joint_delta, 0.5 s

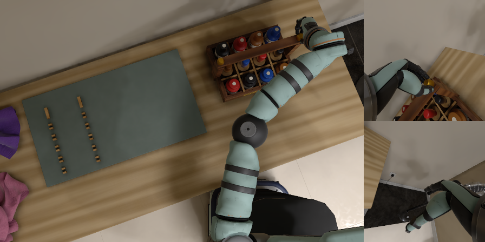R joints 126 121 -97 131 -124 89 -152, 419 -405 1052, 0 0 -100, 96 -30 0, 81, tips 13 -10 103, 18 89 104, 3 90 105. L joints 103 17 -57 45 77 -96 86, 704 -6 988, 0 0 -100, -99 -15 0, 17, tips 13 -25 105, 18 -54 106, 4 -54 106. Torso joints 181. Base. Camera 315 356 1978, 12 0 -99, 1 -100 0

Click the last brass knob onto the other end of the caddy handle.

R500500499500500499501500 L501500501498500500498510t500506500i500495500m500494500 B500500500
